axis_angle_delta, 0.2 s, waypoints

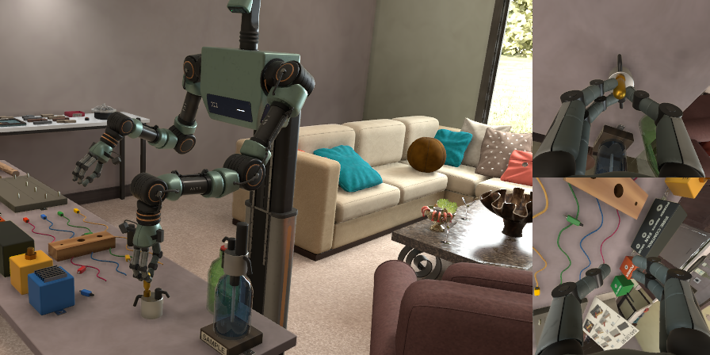R 491 -322 214, 58 -5 -81, 73 46 50, 30, tips 0 -24 146, 12 23 147, -12 23 147. L 580 246 112, -1 -3 -100, -91 -41 2, 7, tips 0 13 145, 12 -13 146, -12 -10 147. Base. Camera 1235 1315 720, -68 -68 -26, -72 69 7

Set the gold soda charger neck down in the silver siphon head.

right position: 0.0 0.0 0.0; gripper: 3.0; thumb: 0.0 0.0 0.0; index: 0.0 0.1 0.0; middle: 0.0 0.1 0.0
left position: 0.0 0.0 -0.2; rotation: 0.16 -0.98 0.06 0.2; gripper: 0.0; thumb: 0.0 -0.8 -0.3; index: 0.0 0.8 -0.3; middle: 0.0 0.6 -0.2
base: 0.0 0.0 0.0
